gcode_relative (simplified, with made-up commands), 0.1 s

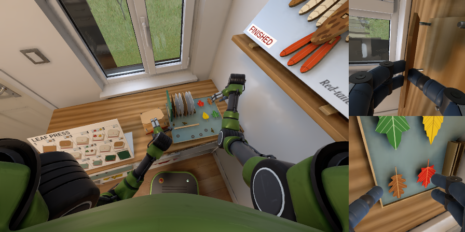R 666 -317 908, 11 42 -90, -25 89 39, 65, tips 0 -42 146, 12 41 147, -12 41 147. L 470 137 920, 88 38 -28, -25 -11 -96, 0, tips 0 8 145, 12 -8 146, -12 -8 146. Base. Head 1 59. Camera 102 0 1598, 52 1 -85, 1 -100 0

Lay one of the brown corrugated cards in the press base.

T1 G91 G1 X0.0 Y0.0 Z0.0 A0.0 B0.0 C0.0 S65.5
T2 G91 G1 X0.2 Y0.1 Z-6.9 A0.1 B-0.6 C0.0 S0.0
